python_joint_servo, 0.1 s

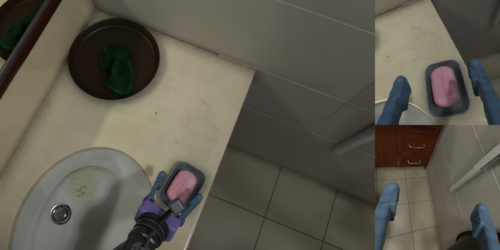R joints 50 36 -35 137 -111 85 8, 395 -72 151, 37 65 -66, 91 -39 12, 100. L joints 55 143 -81 127 -18 24 -71, 281 553 122, 78 -12 -61, -16 -99 0, 81. Torso joints 155. Camera 189 517 933, 29 9 -95, 38 -93 3
right.servo_j([0.874, 0.631, -0.611, 2.385, -1.937, 1.488, 0.135])
right.gripper.move(0.100)
left.servo_j([0.954, 2.487, -1.413, 2.217, -0.314, 0.422, -1.239])
left.gripper.move(0.081)
torso.move(0.155)

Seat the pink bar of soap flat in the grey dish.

right.servo_j([0.873, 0.630, -0.613, 2.387, -1.941, 1.487, 0.135])
left.servo_j([1.064, 2.554, -1.377, 2.203, -0.437, 0.563, -1.094])
left.gripper.move(0.085)
torso.move(0.157)
